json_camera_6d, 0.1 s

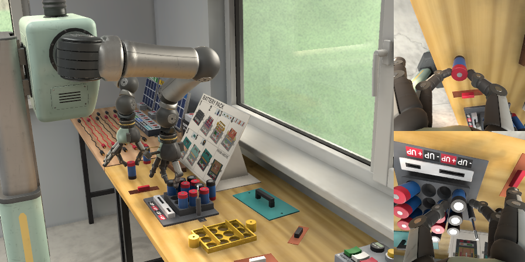R -90 175 1743, 4 96 28, -60 -21 77, 38, tips 0 -29 145, 23 91 138, 0 27 147, -23 91 138. L -259 122 1965, 5 95 30, 99 -8 12, 26, tips 0 23 145, 23 -99 132, 0 -21 147, -23 -99 132. Base. Camera 754, -4 -95 -29
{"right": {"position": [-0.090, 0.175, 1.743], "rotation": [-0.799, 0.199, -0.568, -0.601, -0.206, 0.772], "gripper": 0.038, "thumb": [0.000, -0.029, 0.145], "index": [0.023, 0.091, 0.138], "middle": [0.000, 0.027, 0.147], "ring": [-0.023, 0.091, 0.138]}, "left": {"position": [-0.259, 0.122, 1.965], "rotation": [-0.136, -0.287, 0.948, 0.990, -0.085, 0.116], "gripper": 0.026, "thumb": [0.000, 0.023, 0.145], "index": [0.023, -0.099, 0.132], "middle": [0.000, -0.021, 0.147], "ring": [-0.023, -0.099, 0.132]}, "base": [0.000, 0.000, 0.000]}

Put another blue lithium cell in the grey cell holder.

{"right": {"position": [-0.090, 0.171, 1.741], "rotation": [-0.799, 0.199, -0.568, -0.601, -0.206, 0.772], "gripper": 0.038, "thumb": [0.000, -0.029, 0.145], "index": [0.023, 0.100, 0.131], "middle": [0.000, 0.027, 0.147], "ring": [-0.023, 0.099, 0.133]}, "left": {"position": [-0.259, 0.119, 1.963], "rotation": [-0.135, -0.287, 0.948, 0.990, -0.085, 0.115], "gripper": 0.011, "thumb": [0.000, 0.012, 0.141], "index": [0.023, -0.093, 0.137], "middle": [0.000, -0.005, 0.141], "ring": [-0.023, -0.093, 0.138]}, "base": [0.000, 0.000, 0.000]}
